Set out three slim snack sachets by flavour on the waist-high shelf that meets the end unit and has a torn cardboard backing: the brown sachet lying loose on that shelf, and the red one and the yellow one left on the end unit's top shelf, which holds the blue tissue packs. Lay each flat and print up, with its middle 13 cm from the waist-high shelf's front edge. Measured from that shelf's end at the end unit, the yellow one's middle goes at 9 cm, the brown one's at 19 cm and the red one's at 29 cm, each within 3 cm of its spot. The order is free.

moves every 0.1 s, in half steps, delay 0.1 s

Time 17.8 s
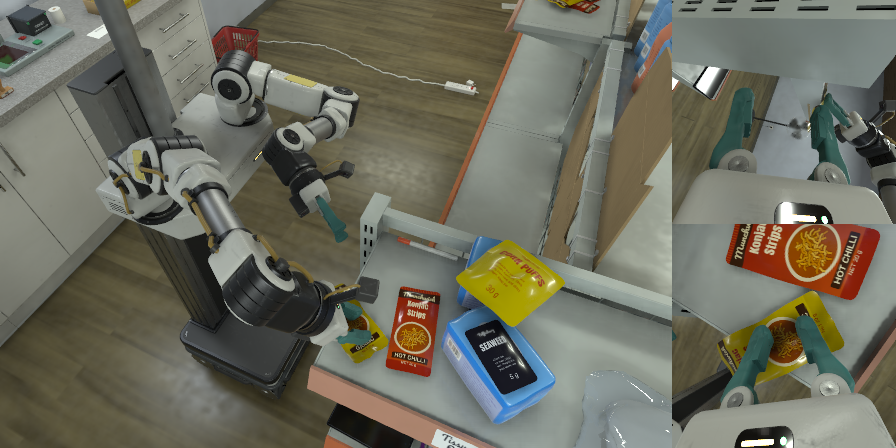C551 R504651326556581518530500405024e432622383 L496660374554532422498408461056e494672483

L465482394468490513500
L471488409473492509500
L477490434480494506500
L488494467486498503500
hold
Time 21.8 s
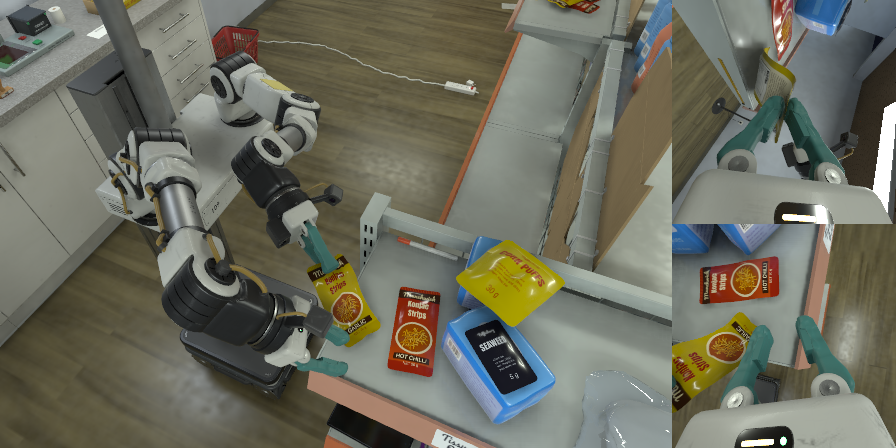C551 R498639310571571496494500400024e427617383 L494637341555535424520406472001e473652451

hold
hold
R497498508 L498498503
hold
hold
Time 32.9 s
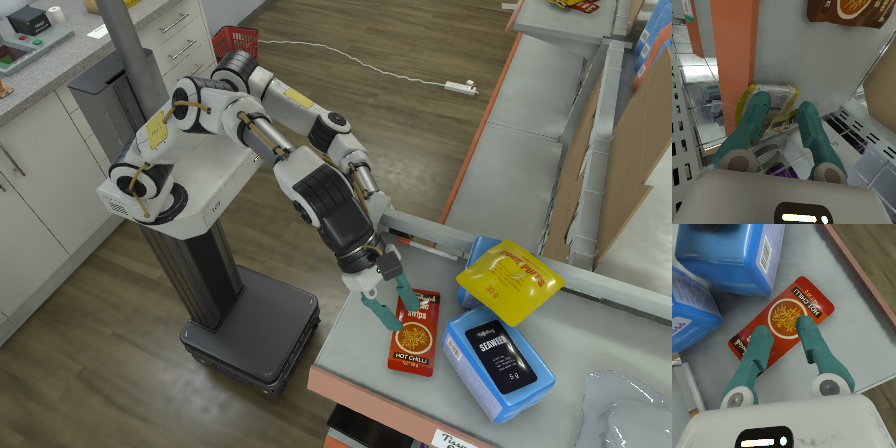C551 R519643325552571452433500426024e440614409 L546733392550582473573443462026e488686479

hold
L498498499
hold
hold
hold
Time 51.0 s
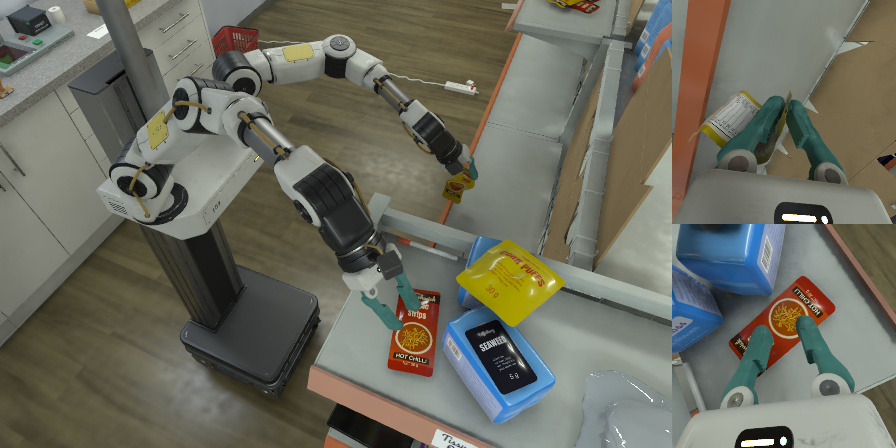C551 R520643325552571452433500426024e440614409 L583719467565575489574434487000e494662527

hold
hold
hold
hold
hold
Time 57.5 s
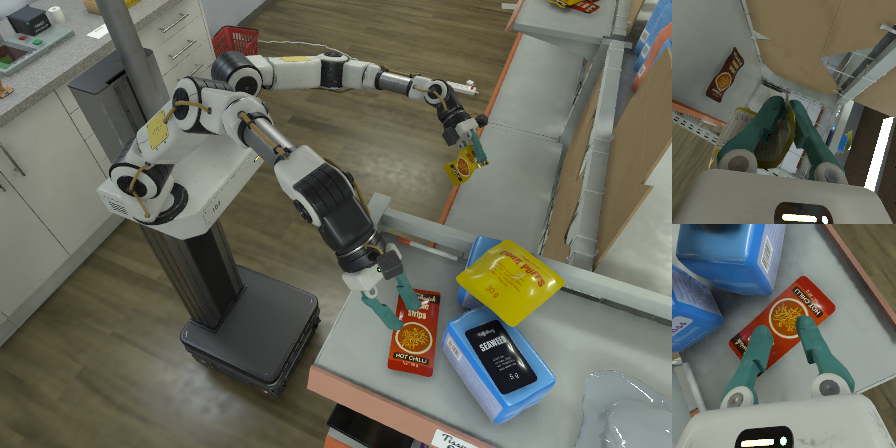C551 R520643325552571452433500426024e440614409 L580690452543537417516407467001e490677534

hold
hold
hold
hold
hold
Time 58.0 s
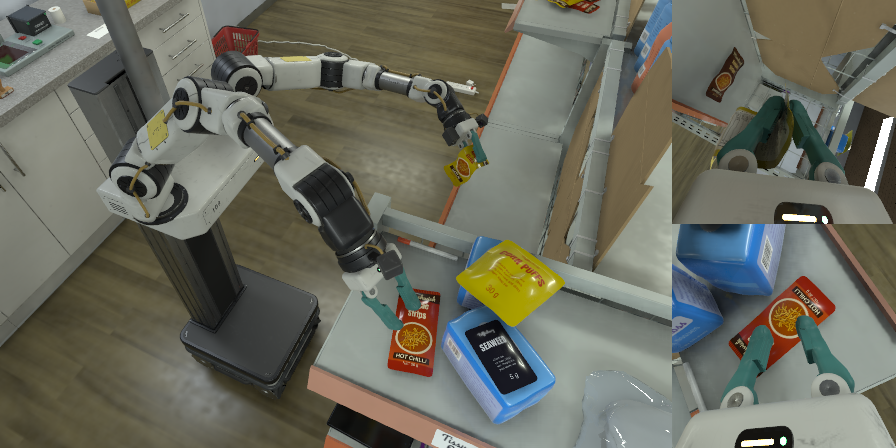C551 R520643325552571452433500426024e440614409 L580690452543537417516407467000e490677534

hold
hold
hold
hold
hold
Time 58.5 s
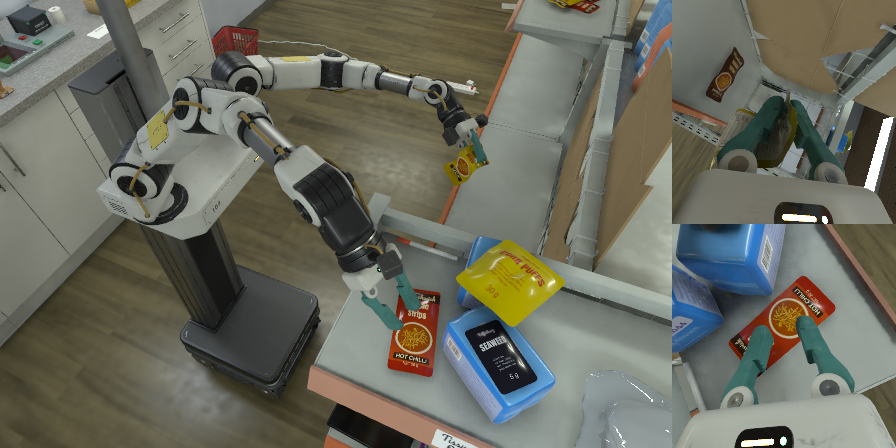C551 R520643325552571452433500426024e440614409 L580690452543537417516407467001e490677534

hold
hold
hold
hold
hold
hold
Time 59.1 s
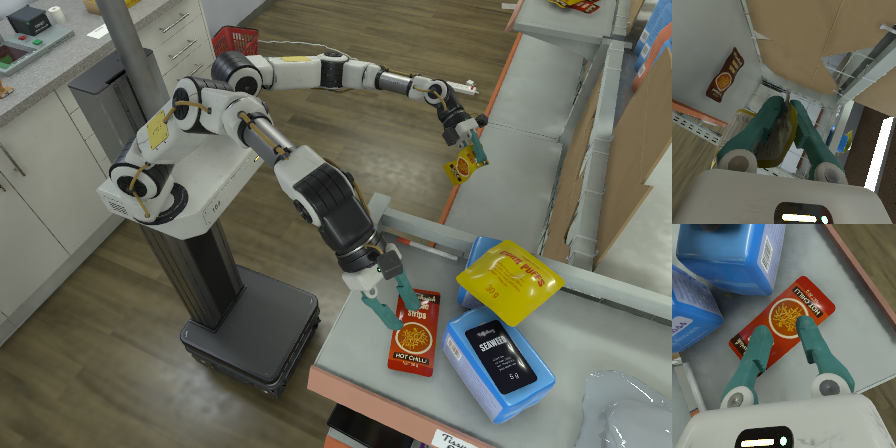C551 R520643325552571452433500426024e440614409 L580690452543537417516407467001e490677534

R493496503501500498510
R474480512509498494500
R452460524518498490500
R427448542528498485500
R418448557532496482500e413436519
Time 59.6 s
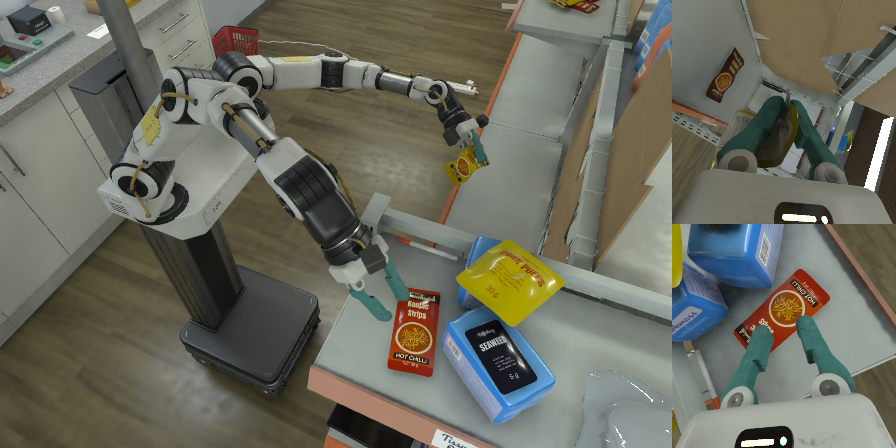C551 R514639328556571458434508426028e436610411 L580690451542537417516407467001e490677534

R414464574536496480500
R419482589538496481500
R423500598538496481500
R430508602537496483500
R439516606537494483500
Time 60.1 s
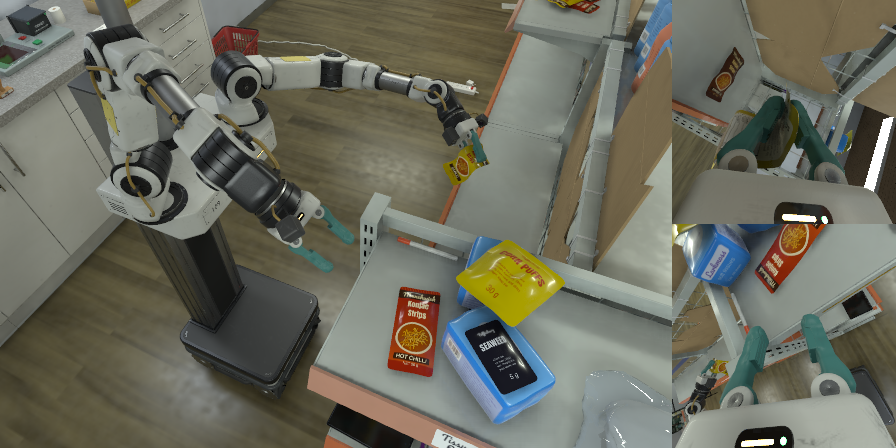C551 R495633348569569480440540431034e410595417 L580690452542537417516407467001e490677533

R450522608539494482500
R465530610539494482500e409502503
R481536611539496482500e440504513
R500544610538496481500e466502514
R515550608538496481500
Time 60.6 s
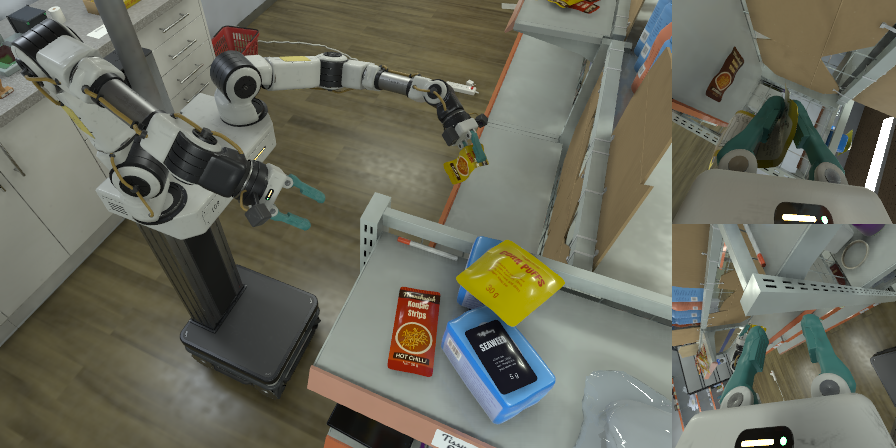C551 R487640373580560502451568446034e383594417 L580690451543537417516407467001e490677533

R524556609536496480500 L497498501
R527556604535496482500e517498492
R528556602535496482500
R528556602535496482500
R531558602536496480500
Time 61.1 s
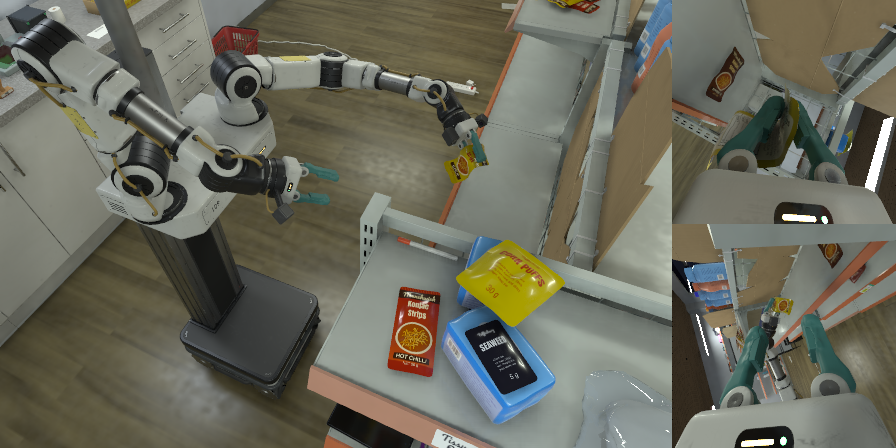C551 R494654399588543520464588468034e384593416 L580690452543537417516407467001e490677533

R533560598536496480500
R541560589534498479500
R549562584534498479500
R556566577531498480500
R563568569530498481500
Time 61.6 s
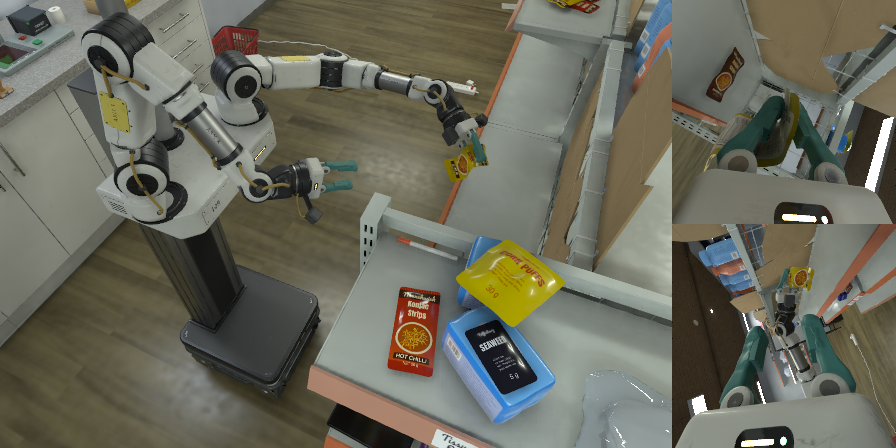C551 R503667420592523532478597492034e408594422 L580690452543537418516407467001e490676533

R568570561528498482500
R573572552527498484500
R575574546528498485500
R578574546528498485500
R579572544528498485500
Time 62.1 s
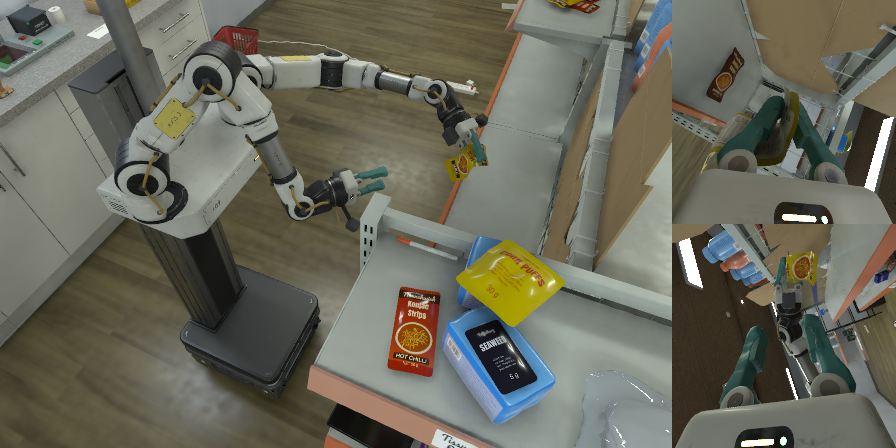C551 R523686436593500537493598517034e440612433 L580690452543537418516407467001e490676534

R578572541528498485500
R578572541528498485500
R578568541526500485500
R586552544521500489500
R590532541517500492500
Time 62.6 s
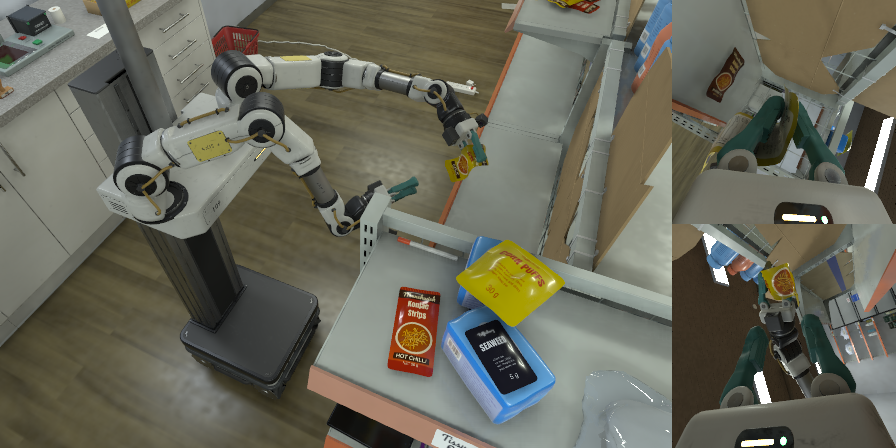C551 R543702446591480537505592538034e457641434 L580690452543537418516407467001e489676534

R578510537
R557496526
R529490513
R510494504
hold
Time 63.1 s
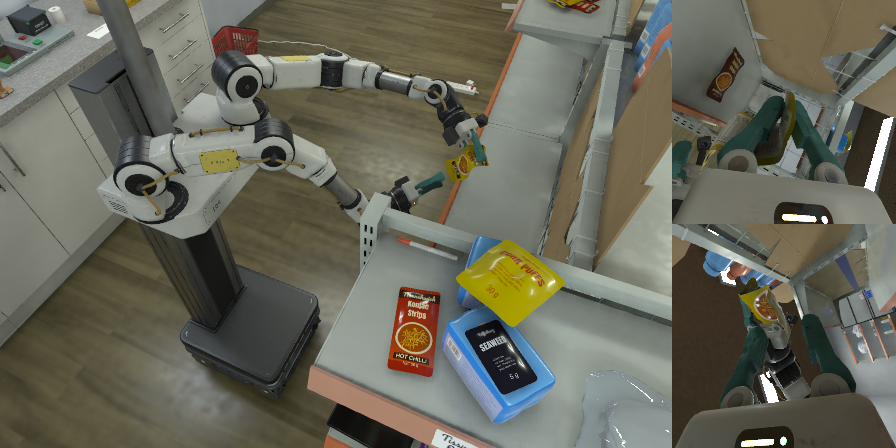C551 R558704453590475536508590543034e460657434 L580690452543537417516407467001e489676534

hold
hold
hold
R497496498
R498496496
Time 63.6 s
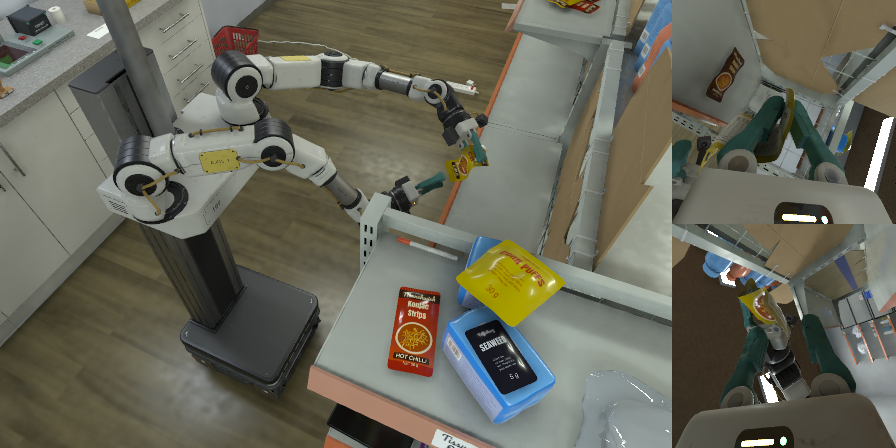C551 R559704453590476536507590543034e460657434 L580690452543537417516407467001e489677534

hold
R498498496
hold
hold
hold
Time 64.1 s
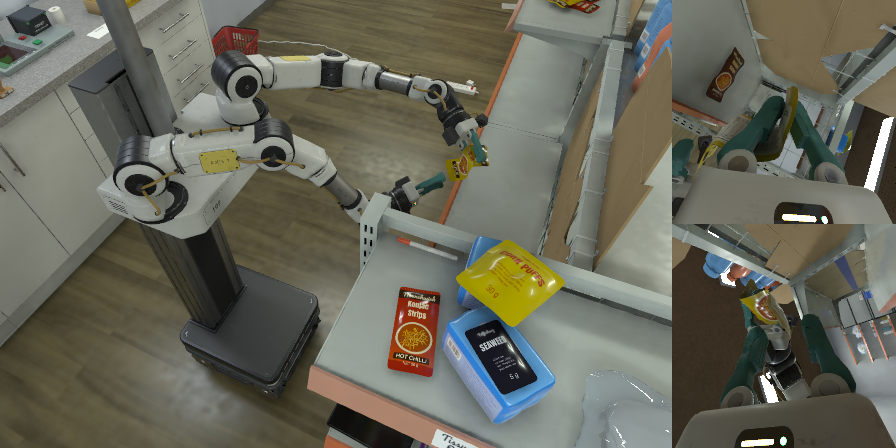C551 R559704453590476536507590543034e460657434 L580690452543537417516407467001e489677534

R511492505
R527488510
R540484515
R540484515
R537484513
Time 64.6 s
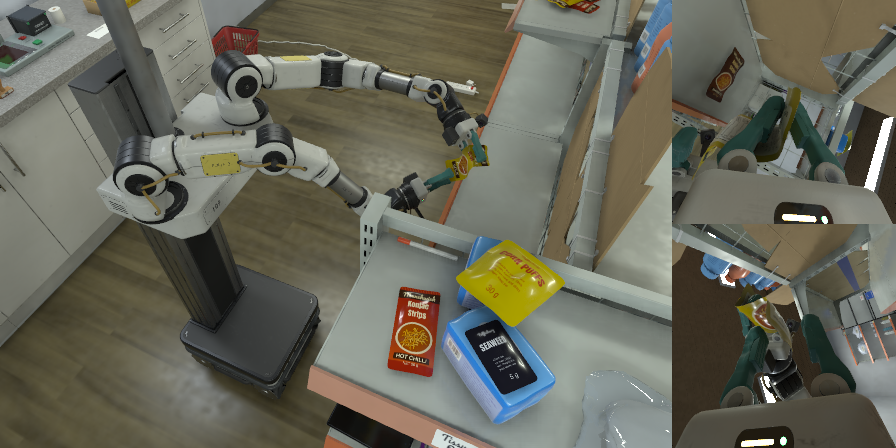C551 R565702455590475536507590543034e460660434 L580690452543537417516407467001e490676534

R529486511502500501494
R519486507
R511490505
R504494500
hold
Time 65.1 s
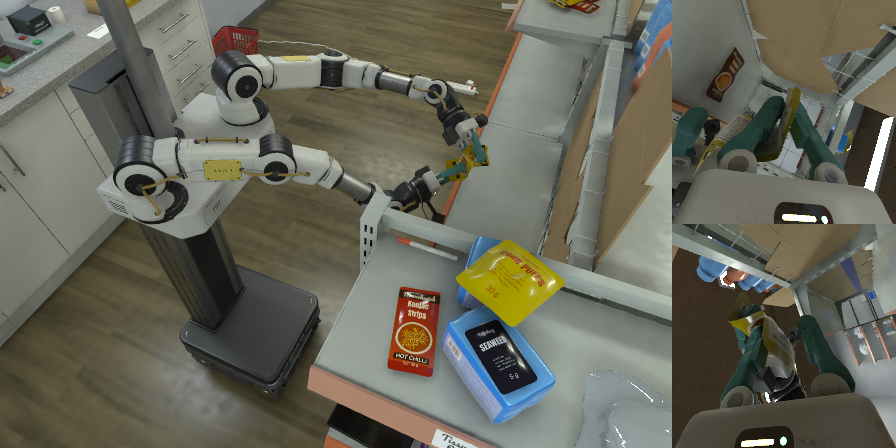C551 R571700457590475536507590544028e460667434 L580690452543537417516407467001e489676534

hold
R494496499500500500472
hold
hold
hold
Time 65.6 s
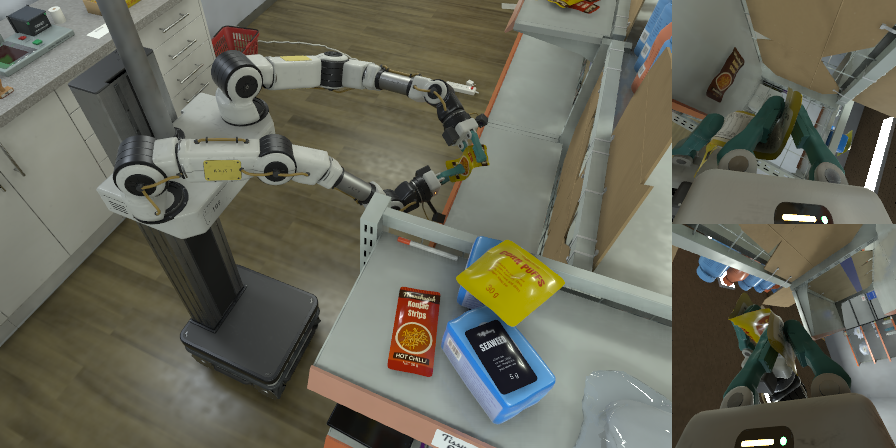C551 R571700457590476536507590544001e460667434 L580690452543537417516407467001e489677534

R497498498
hold
hold
hold
hold
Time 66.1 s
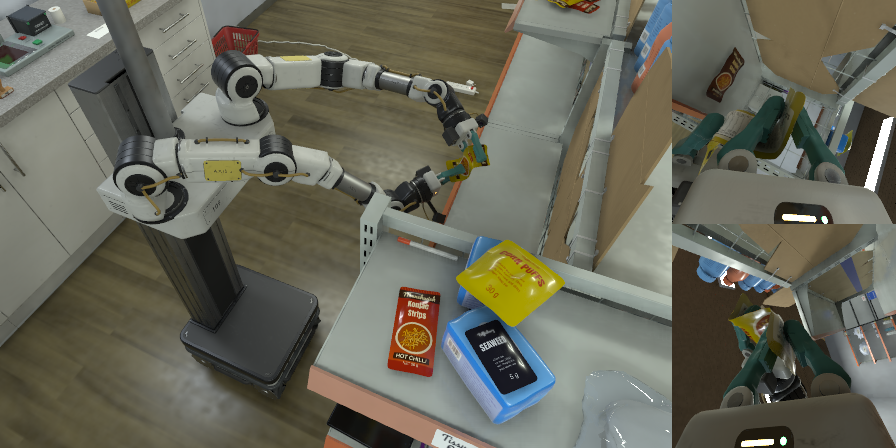C551 R572700457590476536507590544001e460667433 L580690452543537417516407467001e490677534

hold
hold
R494496499
hold
hold
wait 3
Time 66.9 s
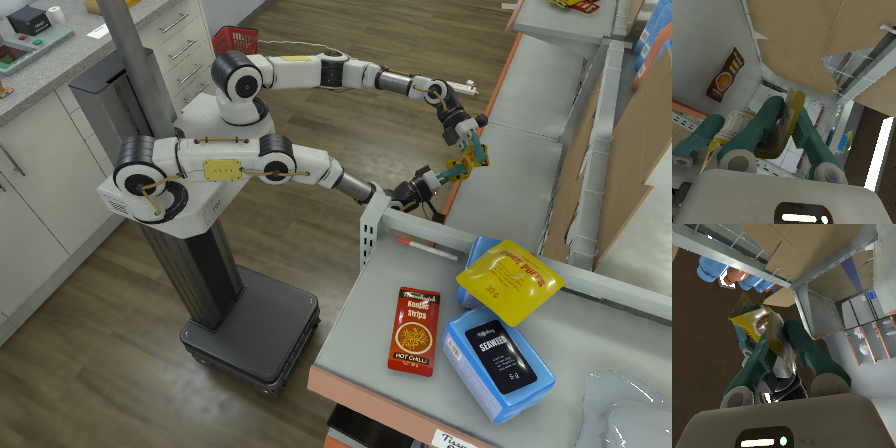C551 R571700457590475536507590544001e460667434 L580690452543537417516407467001e489677534

hold
R496498500
hold
hold
hold
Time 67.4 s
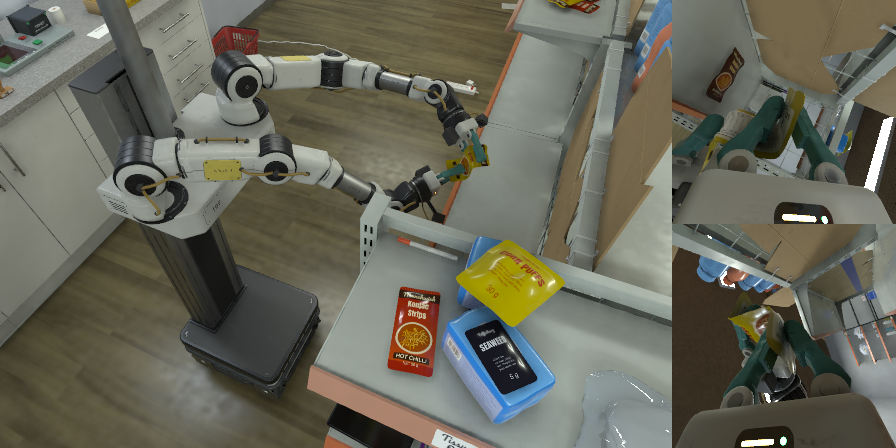C551 R571700457590476536507590544001e460667434 L580690452543537417516407467001e489676534

hold
hold
hold
hold
hold
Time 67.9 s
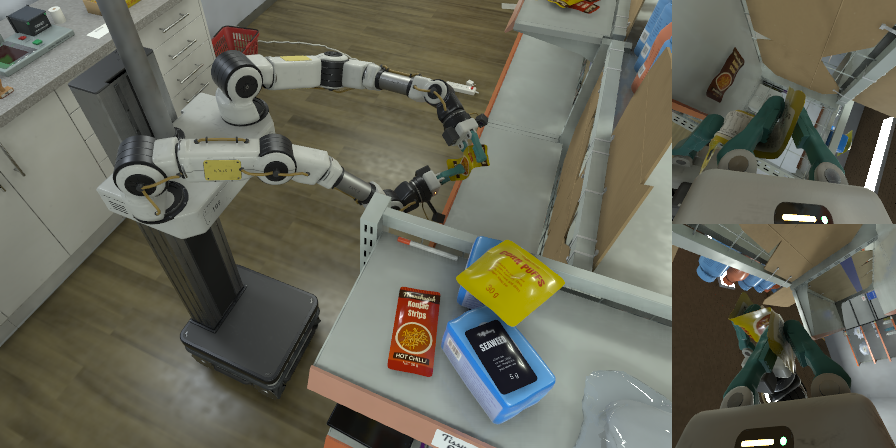C551 R571700457590476536507590544001e460667434 L580690452543537417516407467001e490676534

hold
hold
hold
hold
hold
hold
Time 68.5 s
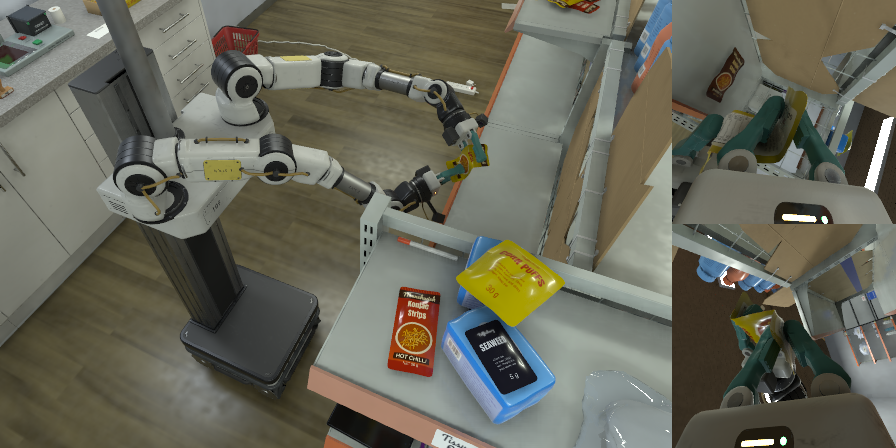C551 R571700457590476536507590544001e460667434 L580690452543537417516407467001e489676534

hold
hold
hold
hold
hold
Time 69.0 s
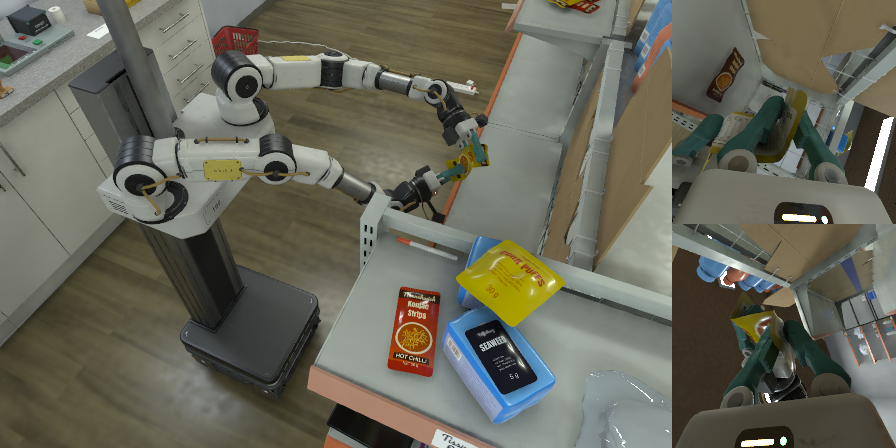C551 R571700457590476536507590544001e460667434 L580690452543537417516407467001e489676534

hold
hold
hold
hold
hold
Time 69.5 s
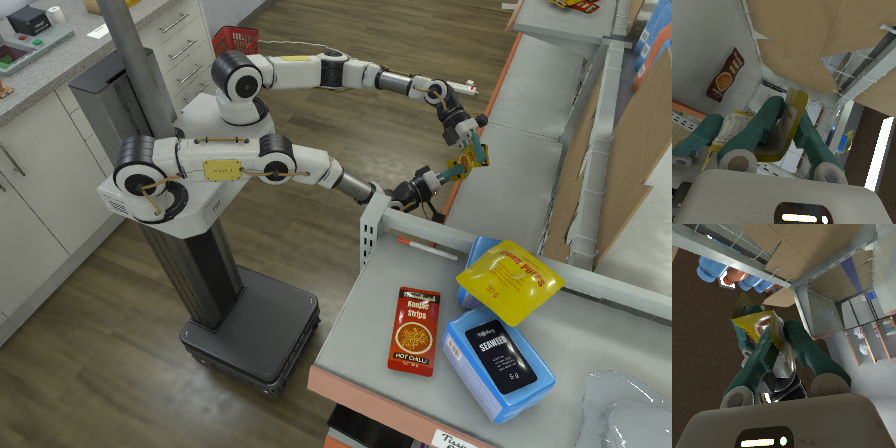C551 R571700457590476536507590544001e460667434 L580690452543537417516407467001e489676534

hold
R490498496495496509500
R485500493488492519500
R481498493487488525500
R481496493486488527500
